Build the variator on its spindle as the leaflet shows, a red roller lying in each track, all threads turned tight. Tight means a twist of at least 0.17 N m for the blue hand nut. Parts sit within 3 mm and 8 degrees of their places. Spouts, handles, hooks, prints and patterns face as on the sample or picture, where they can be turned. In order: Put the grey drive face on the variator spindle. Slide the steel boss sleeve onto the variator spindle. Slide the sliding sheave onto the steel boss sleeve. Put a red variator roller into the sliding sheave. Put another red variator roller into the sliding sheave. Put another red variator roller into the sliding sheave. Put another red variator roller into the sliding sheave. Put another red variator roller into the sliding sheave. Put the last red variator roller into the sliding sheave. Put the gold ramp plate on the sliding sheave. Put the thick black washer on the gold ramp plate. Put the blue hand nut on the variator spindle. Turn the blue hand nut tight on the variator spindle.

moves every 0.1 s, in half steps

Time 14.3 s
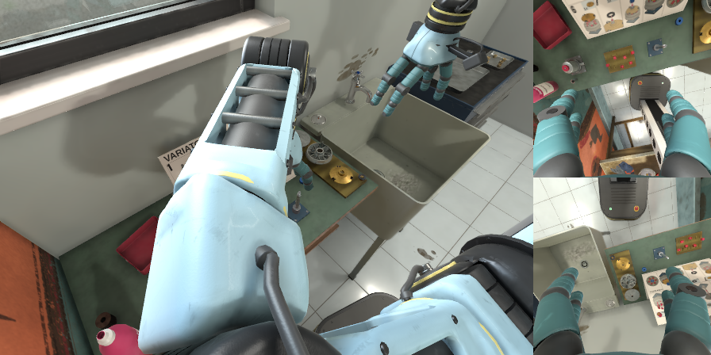C552 R572579365500600500409500459112t519434631i519566631m481566631r481434631e646518347 L502595318500600500591500541112t519566631i519434631m481434631r481566631e496536241

R503498498 L502498499
B504501506
B515505519
R501500502 B529510537
B539515550
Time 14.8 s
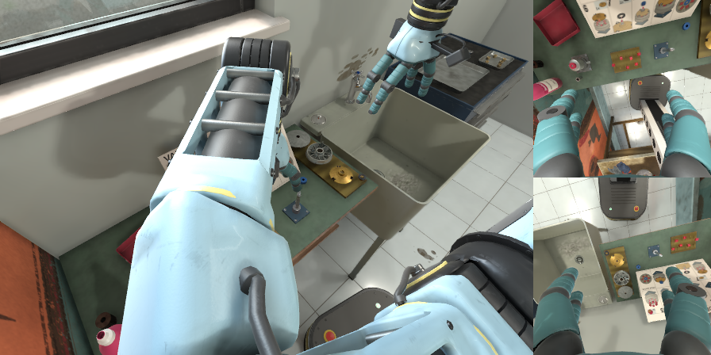C552 R560579367500600500412500452112t519434631i519566631m481566631r481434631e638518354 L494594315500600500588500548112t519566631i519434631m481434631r481566631e493536240

B543516555
B540515551
L504498495 B531511540
B516506522
hold
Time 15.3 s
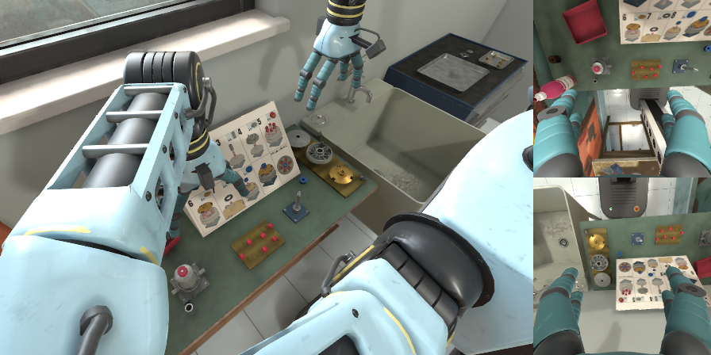C552 R532580372501600500419501441112t519434631i519566631m481566631r481434631e611517370 L474596311501600500580499559112t519566631i519434631m481434631r481566631e486536234

hold
hold
hold
hold
hold
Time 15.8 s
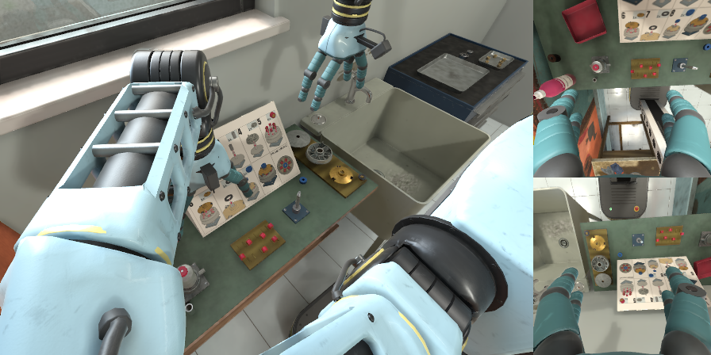C552 R534580371500600500419500441112t519434631i519566631m481566631r481434631e611518370 L476595311500600500581500559112t519566631i519434631m481434631r481566631e486536235

hold
hold
hold
hold
hold
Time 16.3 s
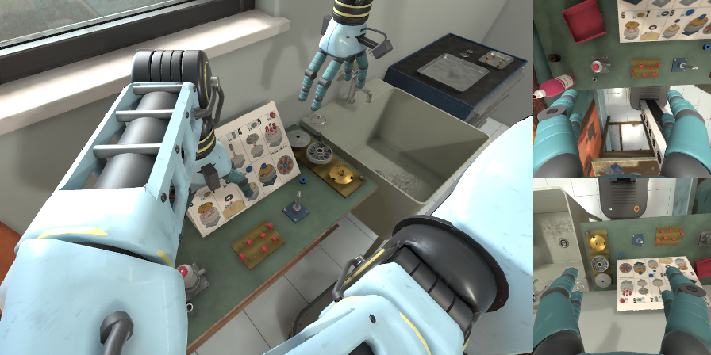C552 R534579371500600500419500441112t519434631i519566631m481566631r481434631e611518370 L476595310500600500581500559112t519566631i519434631m481434631r481566631e486536235

hold
hold
L503500497
L497504488499500503500
L487514475497498503500e509500487
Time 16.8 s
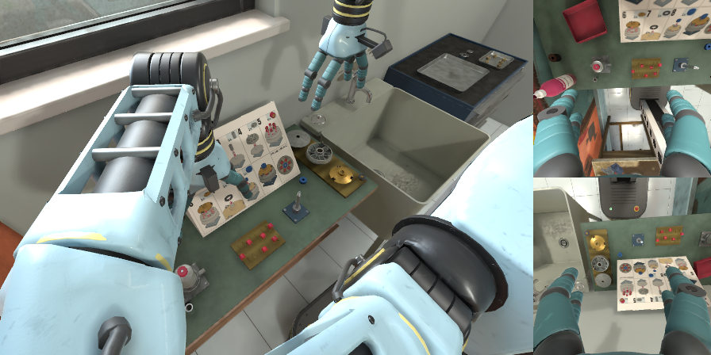C552 R534579371500600500419500441112t519434631i519566631m481566631r481434631e611518370 L475595310500600500581500559112t519566631i519434631m481434631r481566631e486536234

L478526457496498506500e520498476
L472538438494496507500e527498463
L471548421494496507500e533506452
L474556409494496507500
L481564405495498504500e541520440
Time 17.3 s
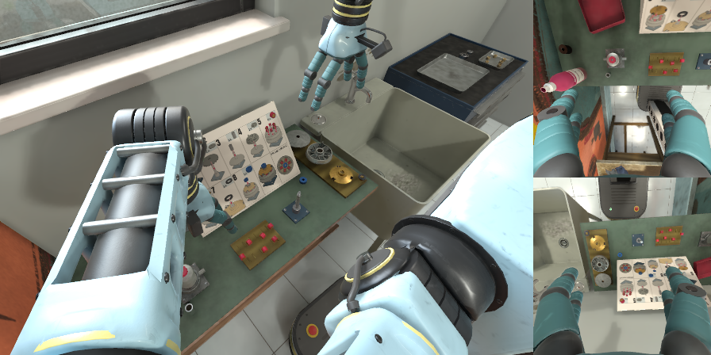C552 R534579371500600500419500441112t519434631i519566631m481566631r481434631e611518370 L469605295496600497579505561112t519566631i519434631m481434631r481566631e492537226

L493568408498500501500e541528440
L507568420501502497500e537536441
L518564433502502495500e533538447
L523556450504504494500e528538456
L524546465504504494500e521532469
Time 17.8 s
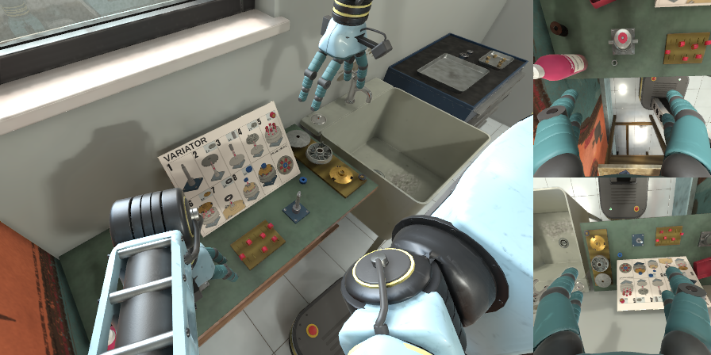C552 R534579371500600500419500441112t519434631i519566631m481566631r481434631e611518370 L470618280499600499580502560112t519566631i519434631m481434631r481566631e500544214

L518530481e512522479
L511514491
hold
L504500498500500500500
hold
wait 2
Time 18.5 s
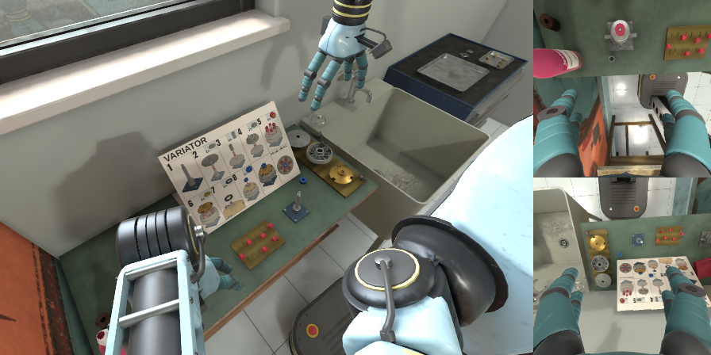C552 R534579371500600500419500441112t519434631i519566631m481566631r481434631e611518370 L472621279500600500580500560112t519566631i519434631m481434631r481566631e502546211

hold
hold
L504498500
L506496499
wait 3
R508510512500498500500t500504500i500496500m500496500r500504500 L495514502t500495500i500505500m500505500r500495500
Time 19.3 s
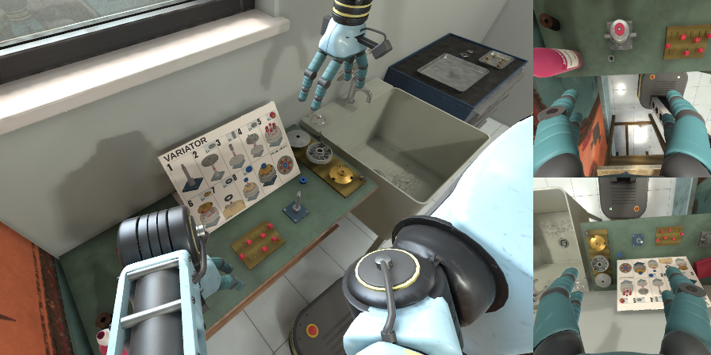C552 R534579371500600500419500441112t519434631i519566631m481566631r481434631e611518370 L472621279500600500580500560112t519566631i519434631m481434631r481566631e502546211

R513524529500496500500t500508501i500493502m500493502r500507502 L485530505t500488500i500512500m500512500r500488500
R522544554500492500500t500516504i500475505m500475505r500525505 L470558507t500488500i500512500m500512500r500488500
R527562573500486500500t500504499i500496499m500496499r500504499 L459578512t500489500i500511500m500511500r500489500
R532576589500482500500t500501499i500501498m500501498r500499498 L453598513t500489500i500511500m500511500r500489500
R531582596500480500500i500506497m500506497r500494497e519550566 L453608513t500489500i500511500m500511500r500489500
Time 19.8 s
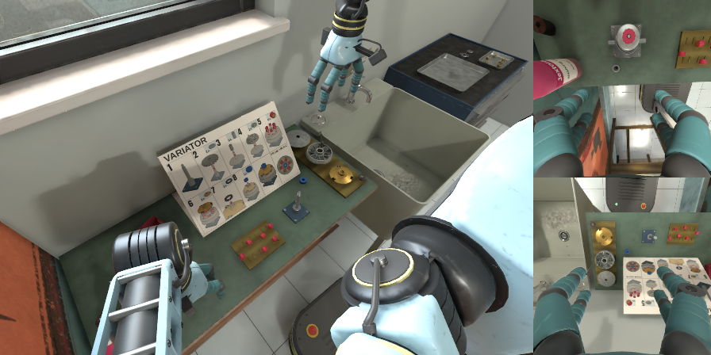C552 R539591384500600500425500434096t519444632i519556632m481556632r481444632e613522376 L464636281501600500580500560081t519548631i519450631m481450631r481550631e493550215

R523586599500478500500t500504500i500495500m500495500r500504500e514566575 L464612508t500489500i500511500m500511500r500489500
R513588602501476502500t500521501i500468501m500468501r500532501e505578574 L476606505t500489500i500511500m500511500r500489500
R500590601503474501500t500506500i500490501m500490501r500510501 L490588502t500489500i500511500m500511500r500489500
R486590599503474501500t500495499i500507498m500507498r500494498e472582550 L496564502t500489500i500511500m500511500r500489500
R471590595503472501500e456586542 L502536499t500488500i500512500m500512500r500488500
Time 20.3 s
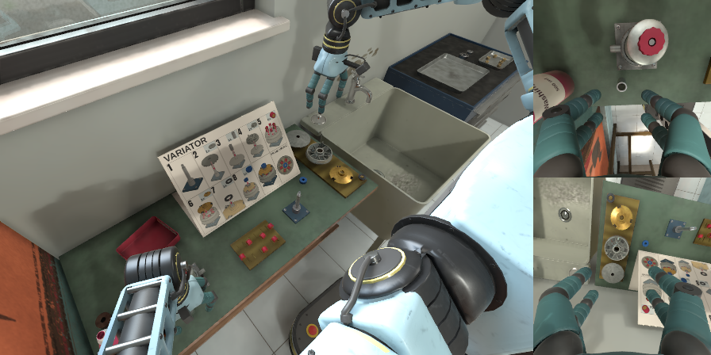C552 R540607403500600499436500423075t519452632i519543633m481543633r481457633e613536390 L460654282501600500580500560052t519533631i519464631m481464632r481536631e484560221

R462592590503472501500e442590533 Lt500493500i500512500m500512500r500488500
R460600580503474501500 Lt500494500i500506500m500506500r500494500
R461608568503476501500 Lt500496500i500506500m500506500r500494500
R468616554503476501500 Lt500491498i500512497m500512497r500488497
R474624540501476502500 Lt500498499i500503499m500503499r500497499
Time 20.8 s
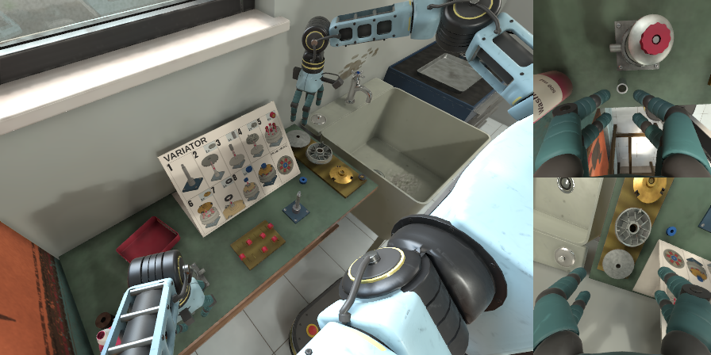C552 R531631421501600499453500412094t519445631i519555631m481555631r481445631e601555395 L460656282500600500580500560024t519520631i519479631m481479631r481521631e483560221

R484624527502480504500 Lt500501500
R490618516502482504500 Li500497501m500497501r500503501
R495594509
R496570502503492501500
R500540500 L502500499
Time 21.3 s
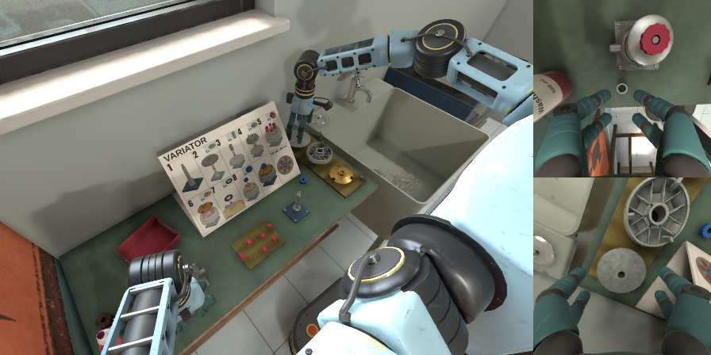C552 R529651424500600499462500407094t519445631i519555631m481555631r481445631e595570394 L460656282500600500580500560029t519523631i519477631m481477631r481523631e483560221

hold
R502504499
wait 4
R504498498
hold
hold
R504498498
hold
hold
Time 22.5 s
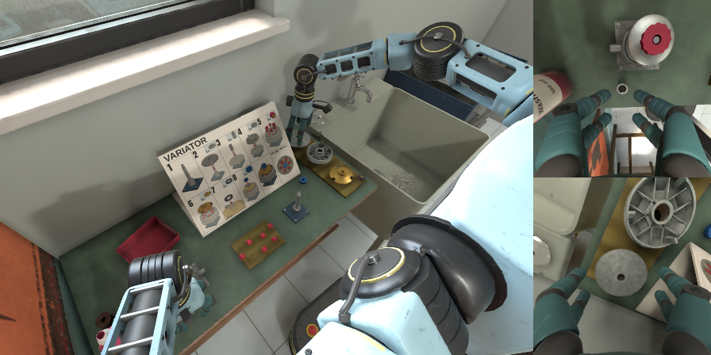C552 R529654424500600500463500407094t519445631i519555631m481555631r481445631e595571394 L460656282500600500580500560029t519523631i519477631m481477631r481523631e483560221

hold
R503514501
R502530504
R502540504
R501538502
R502530499
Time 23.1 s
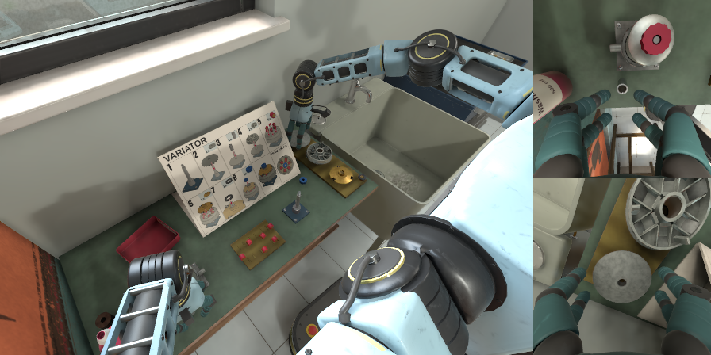C552 R529659424500600500463500407094t519445631i519555631m481555631r481445631e593575393 L460656282500600500580500560029t519523631i519477631m481477631r481523631e483560221

R502522499
R504514498
hold
hold
Rt500505500i500494500m500494500r500506500
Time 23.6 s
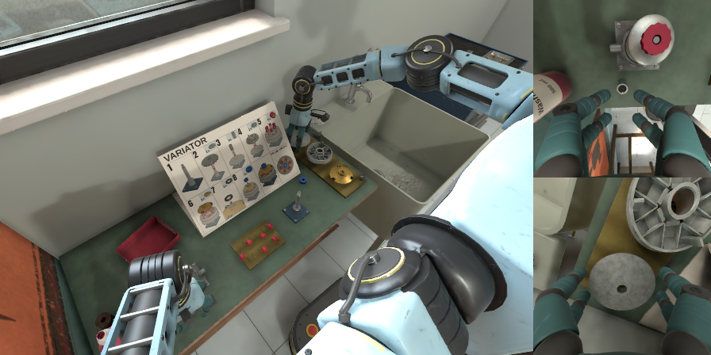C552 R529663424500600500463500407094t519445631i519555631m481555631r481445631e592577393 L460656282500600500580500560029t519523631i519477631m481477631r481523631e483560221

Rt500511500i500488500m500488500r500511500
Rt500506500i500497500m500497500r500503500
Rt500509501i500484501m500484501r500516501
Rt500523499i500463496m500463496r500537496
Rt500537493i500444484m500444484r500556484
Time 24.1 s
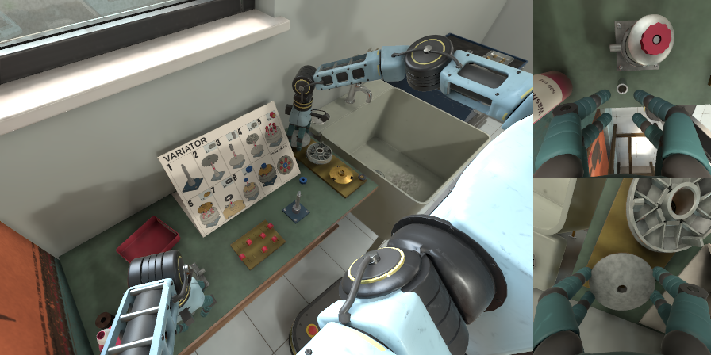C552 R529663424500600500463500407076t519454632i519547632m481547632r481454632e592577393 L460656282500600500580500560029t519523631i519477631m481477631r481523631e483560221

Rt500538492i500443481m500443481r500557481
Rm500443481
Ri500443481
hold
Rt499535493r500555482
hold
Ri500444482m500444482r500554482
R502488499
R502470499
R506442493
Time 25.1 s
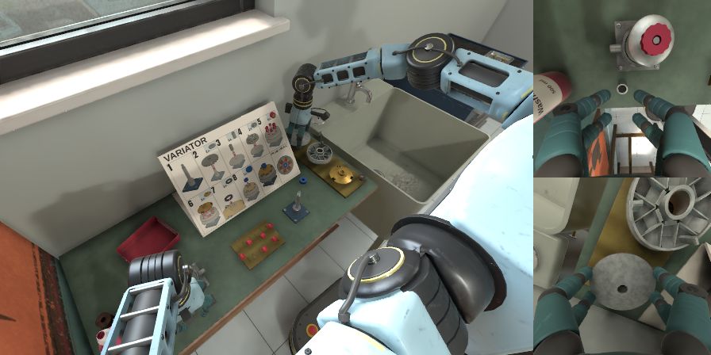C552 R529660424500600500463500407075t520455631i519547632m481547632r481455632e593576393 L460656282500600500580500560029t519523631i519477631m481477631r481523631e483560221

R512414483
R524402465
R540406438
R556428411t499534494i501445483m501445483r501553483
R567450392
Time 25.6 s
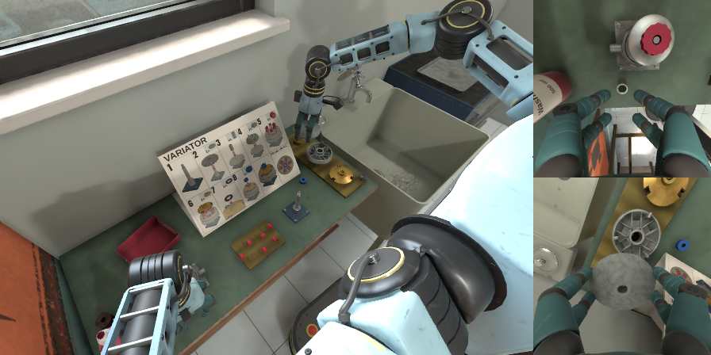C552 R535643414500600501463501407075t520455631i519547632m481547632r481455632e603560397 L460656282500600500580500560029t519523631i519477631m481477631r481523631e483560221

R566468380
R560478371
R542484366t499535493i501444482m501444482r501554482
R519486364
R491488365
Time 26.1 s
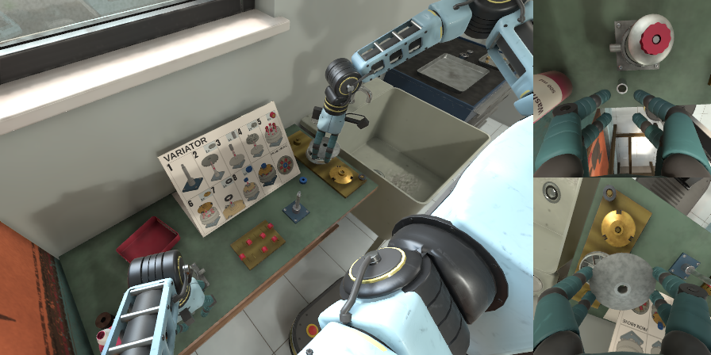C552 R544639387500600501463501407075t520455631i519547632m481547632r481455632e612549396 L460656282500600500580500560029t519523631i519477631m481477631r481523631e483560221

R464488369
R443488374i501445483m501445483r501553483
R428490381
R423494390
R423502399
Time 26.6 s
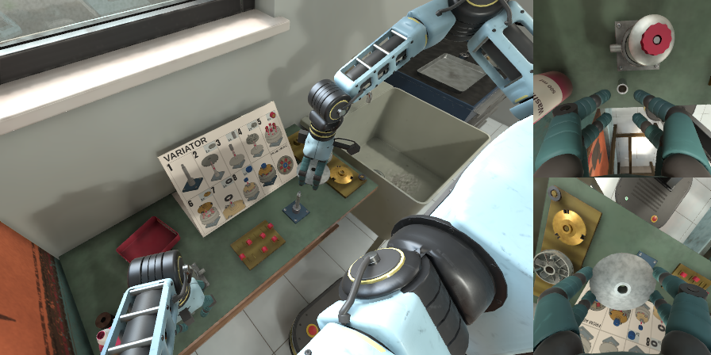C552 R531637362501600501463501407075t520455631i519547632m481547632r481455632e596547388 L460656282500600500580500559029t519523631i519477631m481477631r481523631e483560221

R437510419t499534494i501446483m501446483r501553483
R459520444i501446484m501446484r501553484
R480522470i501446484m501446484r501553484
R492516488i501446483m501446483r501553483
Ri501445483m501445483r501553483
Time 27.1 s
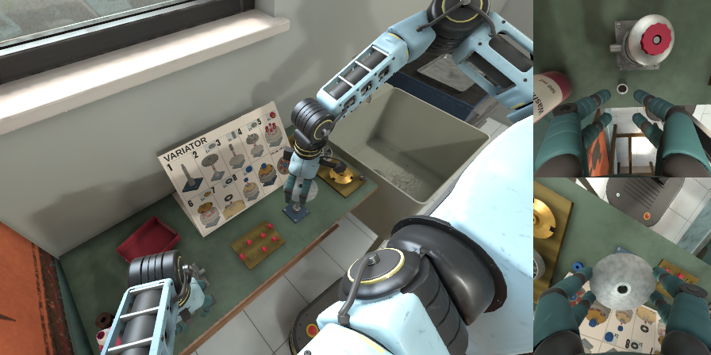C552 R523641353500600500463500407075t520455631i519547632m481547632r481455632e585550382 L460656282500600500580500559029t519523631i519477631m481477631r481523631e483560221

Ri501445483m501445483r501553483
Ri501445483m501445483r501553483
Ri502445483m502445483r502553483 L502498499
Ri502445483m502445483r502553483
R502504499499500503500i502445483m502445483r502553483
R502510499i502445483m502445483r502553483
R502516499i502445483m502445483r502553483
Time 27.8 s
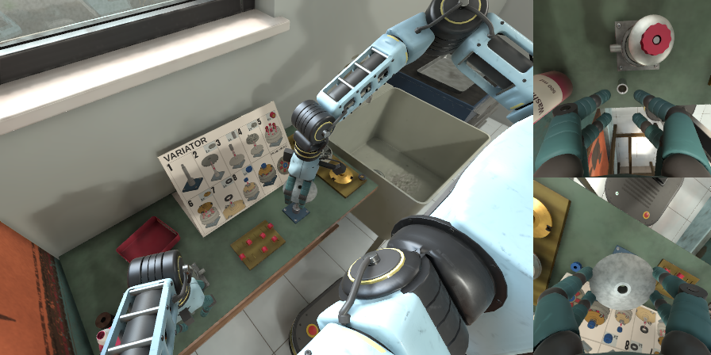C552 R523642353499600500463499407075t520455631i519547632m481547632r481455632e585551382 L460656282500600500580500560029t519523631i519477631m481477631r481523631e483560221

R502516499501500502500i502445483m502445483r502553483e493504494
R504518498i502445483m502445483r502553483e490506493
R504520498i502445483m502445483r502553483e491508495
R504518498i502445483m502445483r502553483e492508497
R503514501i502445483m502445483r502553483
